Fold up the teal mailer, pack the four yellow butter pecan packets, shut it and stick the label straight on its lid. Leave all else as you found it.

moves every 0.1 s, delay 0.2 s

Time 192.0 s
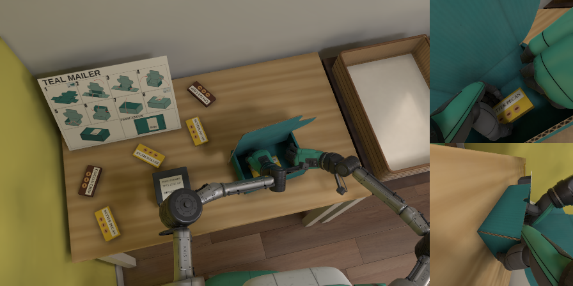C568 R577821372489571570403507478003t514544623i521562623m504563624r488563621l473563609e654765281 L546826360500600500533500406048t516488624i521425626m504425625r487425622l472430609e481746304

Lt500502500i500497500m500497500r500497500l500497500
Lt500503500i500497500m500497500r500496500l500496500
Lt500507500i500490500m500490500r500489500l500487500
Lt499505500i500490500m500490500r500489500l500483500
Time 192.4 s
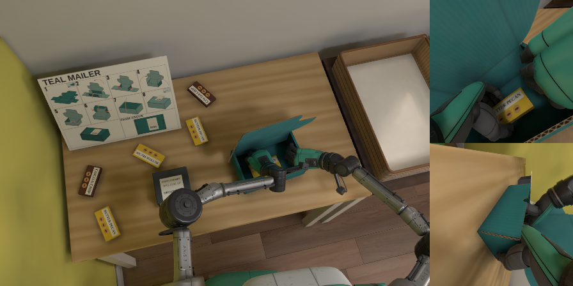C568 R577821372489571570403507478003t514544623i521562623m504563624r488563621l473563610e654765281 L546826360500600500533500406052t516490624i521422626m504423625r487423622l472427609e481746304

Lt499502500
hold
L499486499
L498460496e490477498
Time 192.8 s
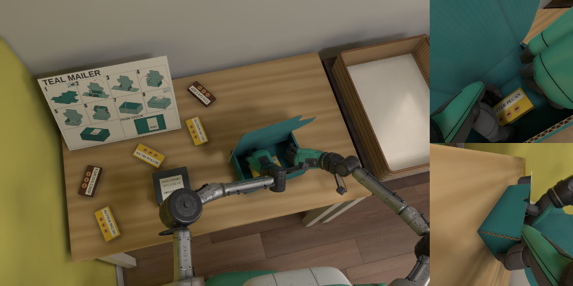C568 R577821372489571570403507478003t514544623i521562623m504563624r488563621l473563610e654765281 L546826360500600500533500406067t515495624i521413626m504413625r487412622l472410609e481746304

L496442490500499500500t500501500i500499500m500499500r500499500l500499500e485467496
L493443481500497500500e483467494
L485459469499493501500
L476476458499488501500
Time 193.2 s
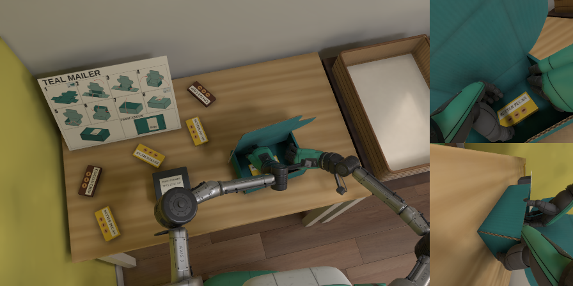C568 R577821372489571570403507478003t514544623i521562623m504563624r488563621l473563610e654765281 L545810357500600501534501406068t515495624i521412626m504412625r487411622l472409609e476735302

L467490454499482500500
L459497459499477500500e473493490
L452499468499473500500
L448501476499471501500
